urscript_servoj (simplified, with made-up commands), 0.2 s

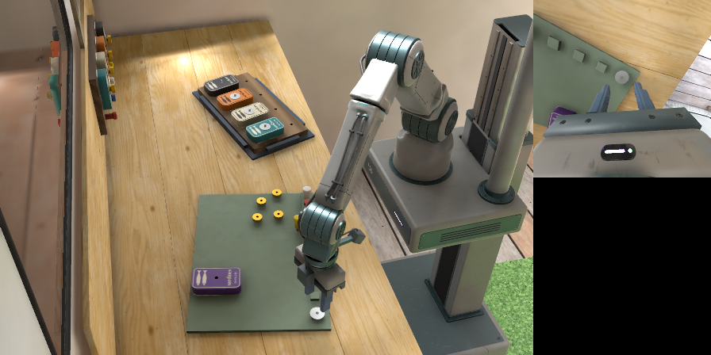R joints -40 36 5 96 -4 48 26, 467 365 76, 0 -1 -100, -34 94 -1, 44. Torso joints 488. Base. Camera 767 1180 1174, -17 -73 -66, -97 24 -1
servoj([-0.6909, 0.6233, 0.0791, 1.6737, -0.0778, 0.8443, 0.4579])
rq_move(153)
set_torso([0.488])
set_base([0.000, 0.000, 0.0000])

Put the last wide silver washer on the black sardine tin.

servoj([-0.6811, 0.6585, 0.0914, 1.6945, -0.0961, 0.7891, 0.4051])
set_base([0.000, 0.000, -0.0003])
